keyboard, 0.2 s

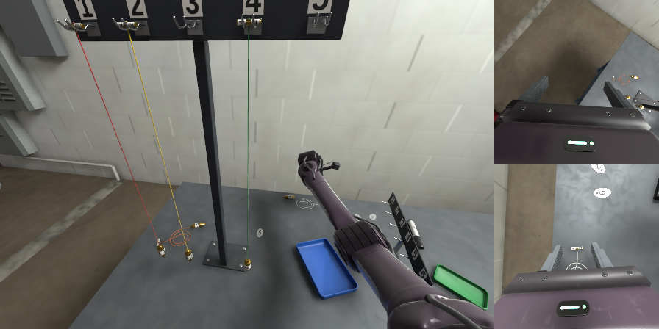R 335 543 620, 46 89 -1, -3 0 -100, 57. L -523 211 245, -21 84 50, 93 0 38, 110. Base. Head -22 31. Camera 591, 0 52 85, 100 0 0

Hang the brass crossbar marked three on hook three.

R> d2 f17 w1 q1 x8
